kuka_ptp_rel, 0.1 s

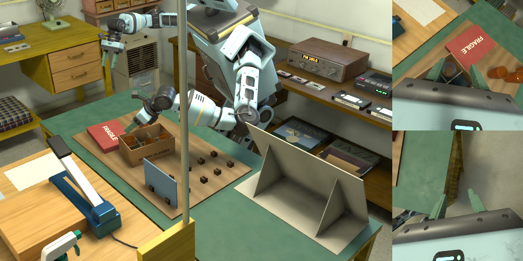R joints 85 68 -56 108 -95 70 -5, 532 -325 131, 38 33 -87, 66 -75 0, 50. L joints 62 55 -27 104 -104 67 -12, 581 308 132, 54 -46 -71, -65 -76 0, 58. Torso joints 435. Base. Camera 874 1667 966, -33 -78 -53, -92 39 0

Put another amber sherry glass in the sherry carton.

L: PTP_REL {A1 0.17, A2 -0.15, A3 -0.16, A4 0.96, A5 2.17, A6 0.98, A7 -2.50}
L: GRIP(65.0)
